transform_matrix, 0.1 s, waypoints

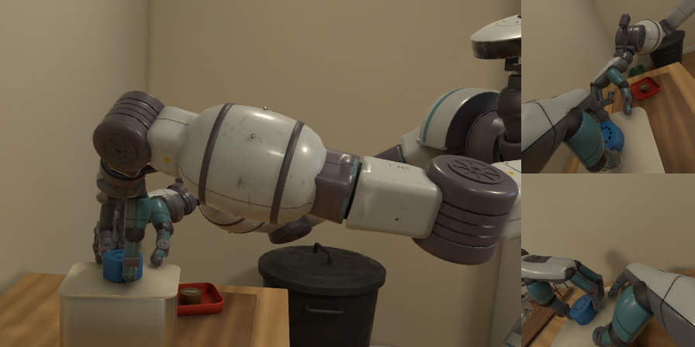R 888 -55 181, 30 81 -51, 94 -33 2, 45, tips 25 13 153, 23 103 155, 9 54 91. L 911 8 195, 1 -1 -100, -4 100 -1, 52, tips 22 -20 154, 30 -93 154, 5 -91 154. Camera 1112 973 528, -40 -90 -19, -92 39 6
right matrix: 0.159 0.942 0.295 0.888 0.487 -0.335 0.807 -0.055 0.859 0.016 -0.512 0.181; gripper: 0.045; thumb: 0.025 0.013 0.153; index: 0.023 0.103 0.155; middle: 0.009 0.054 0.091
left matrix: -0.999 -0.035 0.007 0.911 -0.035 0.999 -0.009 0.008 -0.007 -0.010 -1.000 0.195; gripper: 0.052; thumb: 0.022 -0.020 0.154; index: 0.030 -0.093 0.154; middle: 0.005 -0.091 0.154

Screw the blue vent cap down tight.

right matrix: 0.166 0.942 0.291 0.888 0.493 -0.335 0.803 -0.054 0.854 0.011 -0.520 0.174; gripper: 0.048; thumb: 0.021 0.013 0.153; index: 0.022 0.105 0.155; middle: 0.009 0.054 0.090
left matrix: -0.999 -0.039 0.004 0.912 -0.039 0.999 -0.006 0.007 -0.004 -0.006 -1.000 0.195; gripper: 0.037; thumb: 0.022 -0.021 0.154; index: 0.030 -0.092 0.154; middle: 0.005 -0.090 0.154
